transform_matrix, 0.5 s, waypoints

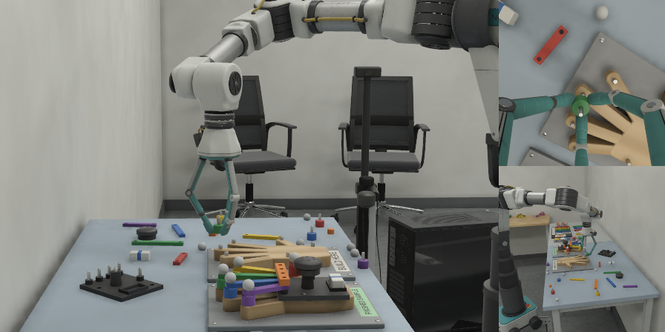R 441 -405 77, 0 0 -100, -83 56 0, 17, tips 0 -16 199, 13 7 199, -12 6 199. Base. Camera 1352 867 458, -60 -78 -16, -79 61 0
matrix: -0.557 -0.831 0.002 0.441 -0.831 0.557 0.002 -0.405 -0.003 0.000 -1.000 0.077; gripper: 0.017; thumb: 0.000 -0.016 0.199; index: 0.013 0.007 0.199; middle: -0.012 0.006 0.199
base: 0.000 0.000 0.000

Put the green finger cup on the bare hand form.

matrix: -0.557 -0.831 0.002 0.438 -0.831 0.557 0.002 -0.406 -0.003 -0.001 -1.000 0.053; gripper: 0.002; thumb: 0.000 -0.012 0.198; index: 0.008 0.003 0.198; middle: -0.008 0.002 0.197
